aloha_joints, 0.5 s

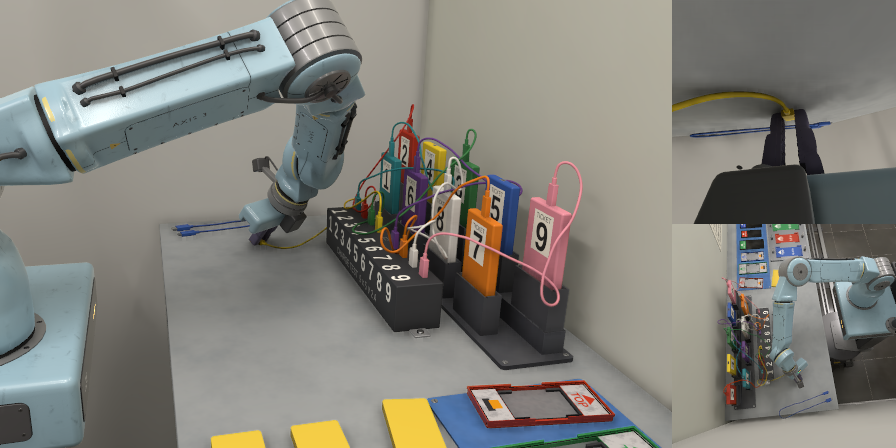R joints -3 69 51 94 -30 40 89, 453 397 815, -34 48 -81, -81 -59 -1, 11. Torso joints 520. Base. Camera 254 -732 1212, 27 91 -31, 96 -27 3
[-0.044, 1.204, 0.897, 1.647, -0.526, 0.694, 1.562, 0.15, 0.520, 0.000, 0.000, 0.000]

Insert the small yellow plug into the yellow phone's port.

[-0.119, 1.073, 0.839, 1.636, -0.573, 0.803, 1.557, 0.00, 0.520, 0.000, 0.000, 0.000]
